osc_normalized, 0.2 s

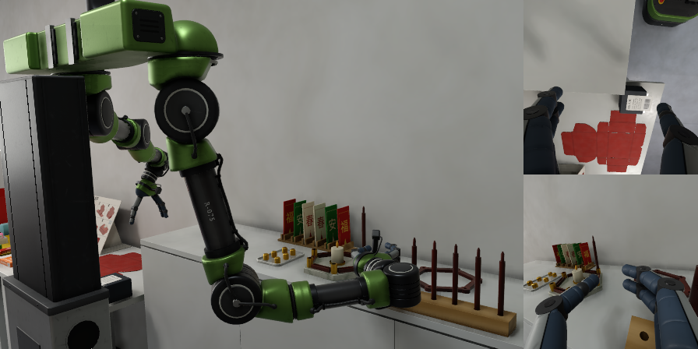R 569 -332 133, 89 45 1, 45 -89 -1, 32, tips 0 -25 145, 12 24 147, -12 24 147. L 529 682 85, 0 0 -100, -100 0 0, 126, tips 0 75 145, 12 -74 147, -12 -74 147. Base. Camera -490 -996 509, 70 70 -14, 71 -71 -3

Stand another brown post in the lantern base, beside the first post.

[-0.101, -0.218, -0.042, -0.004, 0.015, -0.346, 0.49, 0.000, 0.000, 0.000, 0.000, 0.000, 0.000, 0.000, 0.000, 0.000, 0.000, -0.002, 0.001, 0.000, 0.000, 0.000, -1.00, 0.000, 0.000, 0.000, 0.000, 0.000, 0.000, 0.000, 0.000, 0.000, 0.000, 0.000, 0.000]
